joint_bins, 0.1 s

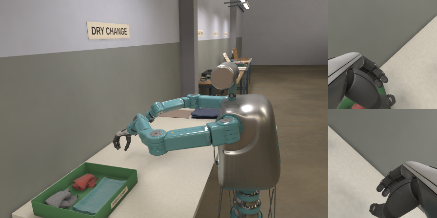R joints 97 22 -89 79 45 -66 67, 685 -91 954, 17 0 -98, 98 0 17, 27, tips 15 26 124, 21 68 125, 4 68 125. L joints 92 27 -81 82 42 -68 61, 684 126 952, 17 0 -98, -98 0 -17, 27, tips 15 -25 124, 21 -67 125, 4 -68 125. Torso joints 250. Base. Camera -47 1293 1539, 36 -90 -26, -93 -36 -5

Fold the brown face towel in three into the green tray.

128 128 128 128 128 128 128 74 128 128 128 128 128 128 128 128 128 128 128 128 128 128 128 128 72 128 128 128 128 128 128 128 128 128 128 128 104 128
